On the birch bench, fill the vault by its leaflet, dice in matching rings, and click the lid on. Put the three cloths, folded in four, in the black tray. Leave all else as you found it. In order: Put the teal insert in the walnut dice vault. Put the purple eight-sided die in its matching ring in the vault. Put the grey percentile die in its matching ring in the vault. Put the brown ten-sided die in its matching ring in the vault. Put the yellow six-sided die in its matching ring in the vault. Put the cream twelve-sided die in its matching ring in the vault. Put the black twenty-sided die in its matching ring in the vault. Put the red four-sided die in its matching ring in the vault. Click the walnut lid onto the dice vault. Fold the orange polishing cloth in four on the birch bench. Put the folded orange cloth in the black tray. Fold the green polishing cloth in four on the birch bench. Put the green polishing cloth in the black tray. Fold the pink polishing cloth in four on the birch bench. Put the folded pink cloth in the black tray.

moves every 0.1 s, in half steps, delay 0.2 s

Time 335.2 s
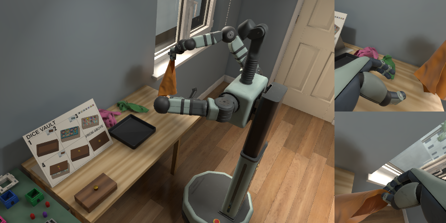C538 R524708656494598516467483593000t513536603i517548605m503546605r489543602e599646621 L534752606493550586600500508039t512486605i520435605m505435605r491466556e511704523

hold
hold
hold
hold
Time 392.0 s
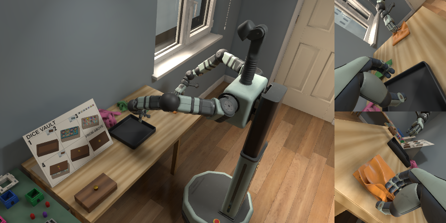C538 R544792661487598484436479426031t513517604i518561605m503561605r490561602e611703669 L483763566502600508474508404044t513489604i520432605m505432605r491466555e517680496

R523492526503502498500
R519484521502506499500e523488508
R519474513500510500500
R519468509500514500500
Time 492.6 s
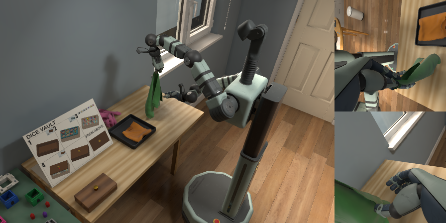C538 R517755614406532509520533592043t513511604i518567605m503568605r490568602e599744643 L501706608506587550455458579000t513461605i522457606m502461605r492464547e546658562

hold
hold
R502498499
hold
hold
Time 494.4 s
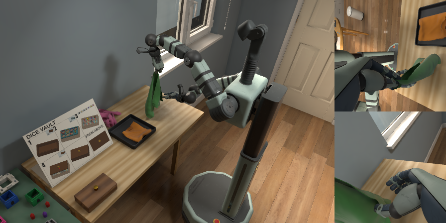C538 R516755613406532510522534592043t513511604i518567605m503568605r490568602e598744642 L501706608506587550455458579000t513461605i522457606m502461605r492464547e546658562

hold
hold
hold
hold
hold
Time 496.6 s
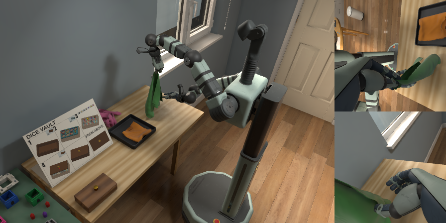C538 R516755613406532510522534592043t513511604i518567605m503568605r490568602e598744642 L501706608506587550455458579000t513461605i522457606m502461605r492464547e546658562

hold
hold
hold
hold
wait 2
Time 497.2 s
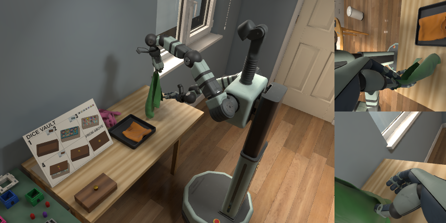C538 R516755613406532510522534592043t513511604i518567605m503568605r490568602e598744642 L501706608506587550455458579000t513461605i522457606m502461605r492464547e546658562

hold
R500500500
R496502501
R491504501
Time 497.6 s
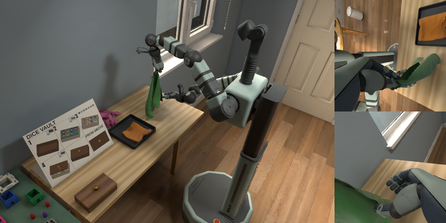C538 R516755613406532510522534592043t513511604i518567605m503568605r490568602e598744642 L501706608506587550455458579000t513461605i522457606m502461605r492464547e546658562

R490506500
R490506500
R488506501
R488506501
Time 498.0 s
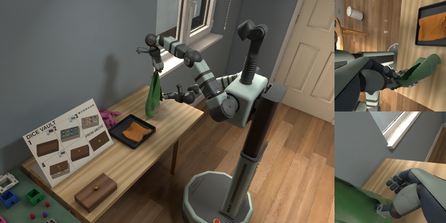C538 R514757614406532510522534592043t513511604i518567605m503568605r490568602e597743641 L501706608506587550455458579000t513461605i522457606m502461605r492464547e546658562

R488506501
R488506501
R490504500
R493504500
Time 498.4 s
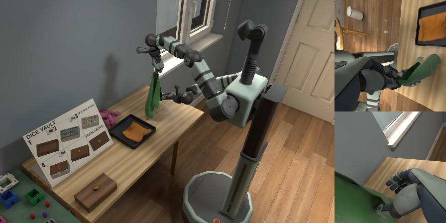C538 R511758614406532511522534592043t513511604i518567605m503568605r490568602e596742641 L501706608506587550455458579000t513461605i522457606m502461605r492464547e546658562

R496502501
R497500500
hold
hold
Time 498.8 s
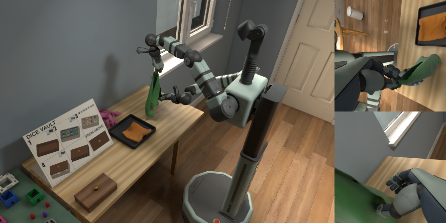C538 R509759614406532511522534592043t513511604i518567605m503568605r490568602e594741641 L501706608506587550455458579000t513461605i522457606m502461605r492464547e546658562

hold
hold
hold
hold
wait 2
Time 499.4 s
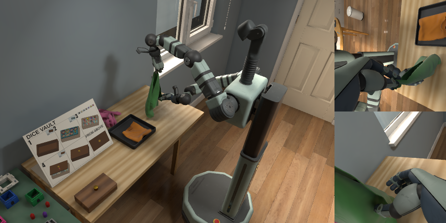C538 R509759614406532510522534592043t513511604i518567605m503568605r490568602e594740641 L501706608506587550455458579000t513461605i522457606m502461605r492464547e546658562

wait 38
R500500500t500502500i500499500m500499500r500499500
R497500500t500505500i500496500m500496500r500496500
R497500500t500505500i500495500m500495500r500495500
R497500500t500505500i500495500m500495500r500495500
Rt500504500i500496500m500495500r500495500
Rt500504500i500496500m500495500r500496500
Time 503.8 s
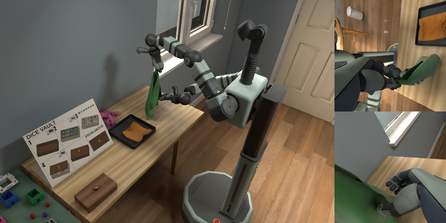C538 R508760614406532510522534592037t513515604i518564605m503564605r490564602e594740640 L501706608506587550455458579000t513461605i522457606m502461605r492464547e546658562

Rt500504500i500496500m500495500r500496500
Rt500504500i500496500m500495500r500496500
Rt500504500i500496500m500495500r500496500
Rt500504500i500496500m500495500r500496500
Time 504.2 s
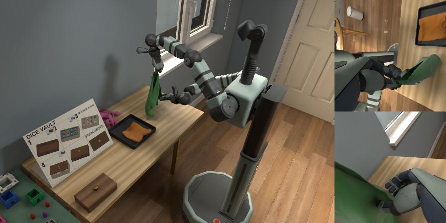C538 R508760614406532511522534592026t513519604i518559605m503558605r490559602e594740640 L501706608506587550455458579000t513461605i522457606m502461605r492464547e546658562

Rt500504500i500496500m500495500r500496500
Rt500504500i500496500m500495500r500496500
Rt500504500i500496500m500495500r500496500
Rt500504500i500496500m500495500r500496500
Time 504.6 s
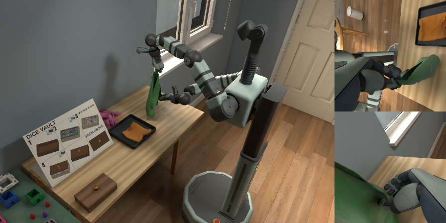C538 R508760614406532510522534592016t513524604i518554605m503552605r490554602e594740640 L501706608506587550455458579000t513461605i522457606m502461605r492464547e546658562

Rt500504500i500496500m500495500r500496500
Rt500505500i500495500m500495500r500496500
Rt500505500i500495500m500495500r500496500
Rt500505500i500495500m500494500r500495500
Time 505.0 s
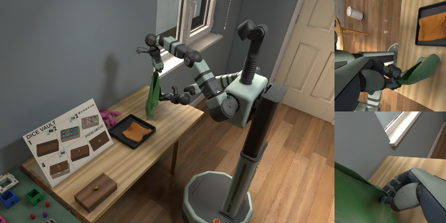C538 R508760614406532510522534592006t513529605i518549605m503546605r490549602e594740640 L501706608506587550455458579000t513461605i522457606m502461605r492464547e546658562

Rt499505500i500495500m500494500r500495500
Rt499506500i500494499r500495500
Rt500508499i500494498r500495500
Rt500508498m501496498
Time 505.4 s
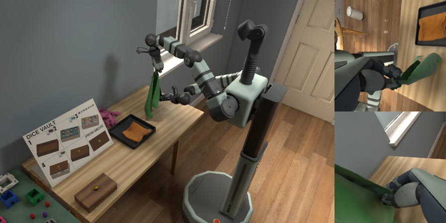C538 R508760614406532511522534592000t513532605i518545606m503541606r490543602e594740640 L501706608506587550455458579000t513461605i522457606m502461605r492464547e546658562

Rt501514495i499493497m501495497
Rt501518493i498490496m501493496
Rt501519492
Rt501518493
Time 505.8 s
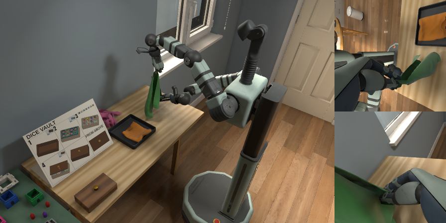C538 R508760614406532511522534592000t513533606i519543606m503540607r490539602e594740640 L501706608506587550455458579000t513461605i522457606m502461605r492464547e546658562

Ri499489496
hold
hold
hold
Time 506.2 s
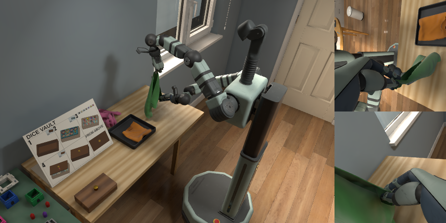C538 R508760614406532510522534592000t513535605i518543606m502540606r490538602e594740640 L501706608506587550455458579000t513461605i522457606m502461605r492464547e546658562

hold
hold
hold
hold
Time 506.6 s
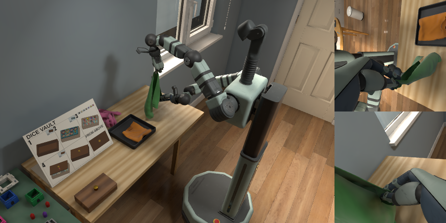C538 R508760614406532510522534592000t513535605i519543606m502539606r490538602e594740640 L501706608506587550455458579000t513461605i522457606m502461605r492464547e546658562

hold
hold
hold
hold
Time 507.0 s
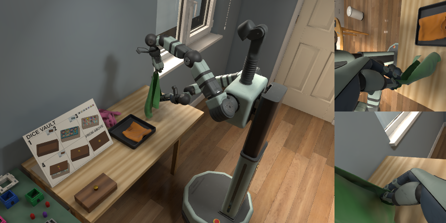C538 R508760614406532510522534592000t513535605i519543606m502539606r490538602e594740640 L501706608506587550455458579000t513461605i522457606m502461605r492464547e546658562

hold
hold
hold
hold
